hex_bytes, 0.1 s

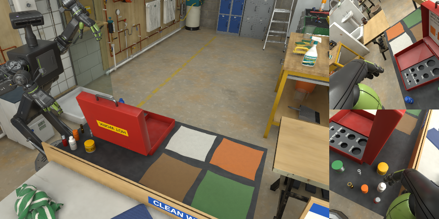R -617 721 1088, -13 90 42, 86 31 -40, 96, tips 15 -12 123, 24 105 124, 6 106 125, -10 40 66, -22 39 60. L -449 436 1415, 0 100 0, -96 0 30, 96, tips 15 12 123, 21 -106 124, 4 -106 125, -13 -107 122, -28 -104 102. Base. Camera 996, 0 56 83, 100 -1 0

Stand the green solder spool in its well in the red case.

89B85590481E7A8894000800800800800800800800800800800800800800800800800800800800800800000800800800800800800800800800800800800800800800800800800
